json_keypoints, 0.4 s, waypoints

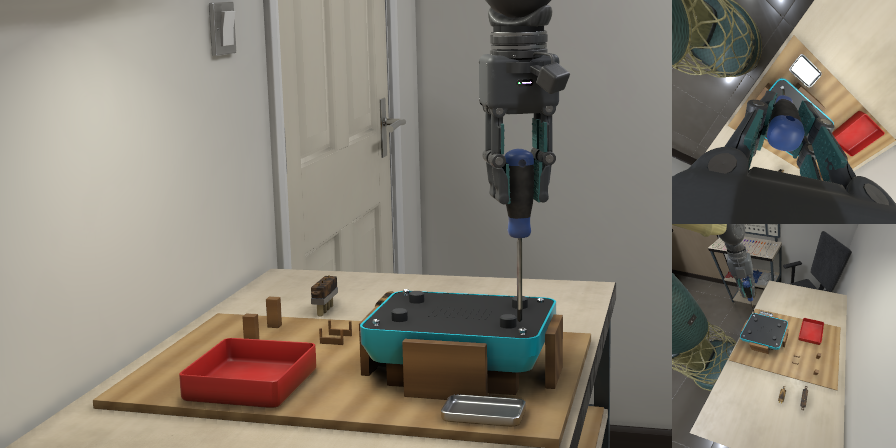R 509 115 1119, 1 0 -100, 94 34 1, 31. Base. Camera 394 1362 1339, 25 -95 -20, -97 -25 -4
{"arm": {"points": [508.5, 114.5, 1239.0, 485.5, 106.5, 1118.8, 533.2, 123.5, 1119.2]}, "base": [0.0, 0.0, 0.000]}

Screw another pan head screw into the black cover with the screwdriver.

{"arm": {"points": [509.0, 113.5, 1241.2, 506.1, 104.7, 1121.1, 512.1, 123.8, 1121.3]}, "base": [0.6, 0.2, 0.000]}
